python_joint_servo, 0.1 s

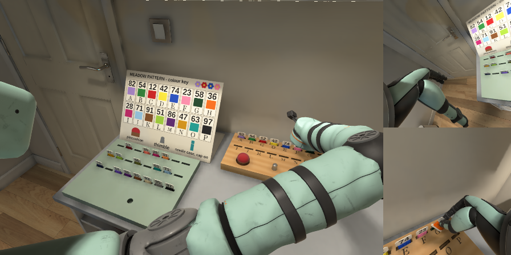R joints 63 115 -84 92 -145 43 -52, 457 -721 116, 56 -9 -83, -5 -100 8, 0, tips 13 35 104, 14 43 105, 5 38 53. L joints 149 70 -95 121 -114 103 -123, 447 123 344, 0 1 -100, -98 -19 0, 81, tips 13 10 103, 18 -89 104, 3 -90 105. Torso joints 163. Base. Camera -72 -242 639, 80 -12 -59, -18 -98 -5
right.servo_j([1.097, 1.999, -1.469, 1.605, -2.527, 0.752, -0.903])
right.gripper.move(0.000)
right.move_thumb(0.013, 0.035, 0.104)
right.move_index(0.014, 0.043, 0.105)
right.move_middle(0.005, 0.038, 0.053)
left.servo_j([2.595, 1.223, -1.653, 2.113, -1.998, 1.793, -2.139])
left.gripper.move(0.081)
left.move_thumb(0.013, 0.010, 0.103)
left.move_index(0.018, -0.089, 0.104)
left.move_middle(0.003, -0.090, 0.105)
torso.move(0.163)
base.move(0.000, 0.000, 0.000)

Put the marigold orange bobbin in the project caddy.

right.servo_j([1.084, 1.992, -1.470, 1.546, -2.471, 0.654, -1.038])
right.move_thumb(0.018, 0.049, 0.097)
right.move_index(0.017, 0.030, 0.099)
right.move_middle(0.005, 0.037, 0.053)
